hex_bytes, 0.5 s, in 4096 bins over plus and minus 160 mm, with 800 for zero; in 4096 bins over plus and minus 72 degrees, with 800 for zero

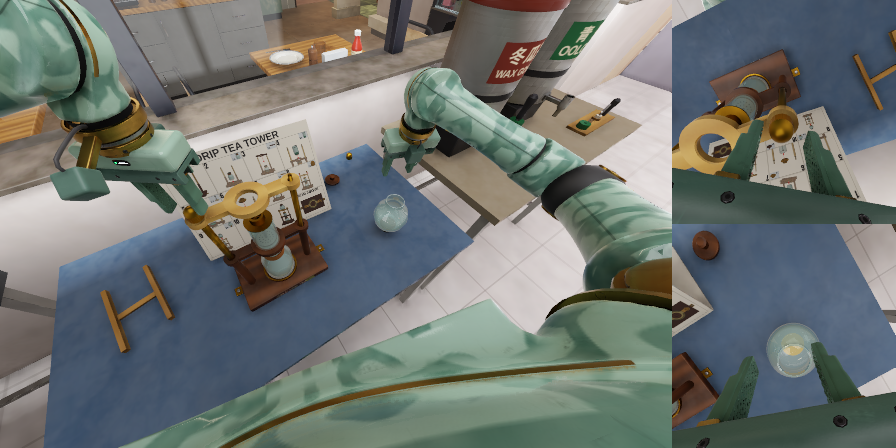R 159 400 447, -3 98 19, 98 -1 20, 55. L -241 276 225, -1 100 1, -100 -1 7, 42. Base. Camera 636, 0 83 56, 100 0 0

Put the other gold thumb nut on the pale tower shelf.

7E28227FA80080080080AB0AA846778008008009E7800800800
